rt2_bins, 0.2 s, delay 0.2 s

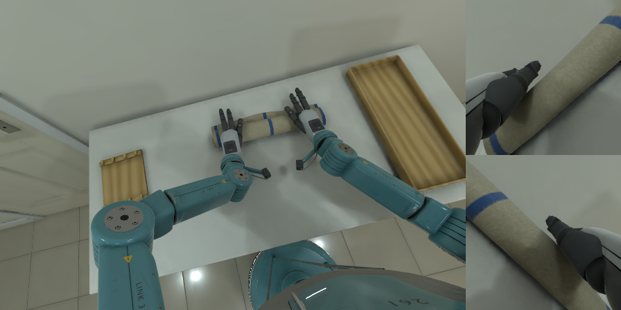R 566 -100 844, 44 0 -90, 90 1 44, 28, tips 55 104 74, 26 141 101, 4 154 102. L 564 130 843, 43 0 -90, -90 0 -43, 28, tips 55 -104 74, 27 -144 97, 4 -151 106. Base. Camera 240 126 1542, 37 2 -93, -22 -97 -10

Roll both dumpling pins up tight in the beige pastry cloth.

0 147 128 126 128 128 128 179 128 128 128 128 128 128 128 128 128 147 128 125 128 128 128 179 127 128 128 128 128 128 128 128 128 128 128 128
